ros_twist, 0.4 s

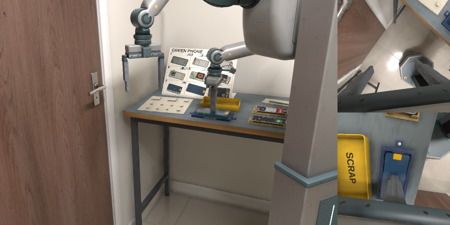R 564 -72 38, 0 0 -100, -69 72 0, 0. L 464 319 218, 0 0 -100, 0 -100 0, 128. Base. Camera -648 723 534, 86 -39 -34, -42 -91 0

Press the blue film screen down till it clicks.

right_twist: {linear: {x: -0.001, y: -0.001, z: -0.018}, angular: {x: 0.00, y: 0.00, z: 0.00}}
right_gripper: {position: 0.000}
left_twist: {linear: {x: 0.000, y: 0.000, z: 0.000}, angular: {x: 0.00, y: 0.00, z: 0.00}}
left_gripper: {position: 0.128}
cmd_vel: {linear: {x: 0.000, y: 0.000}, angular: {z: 0.000}}
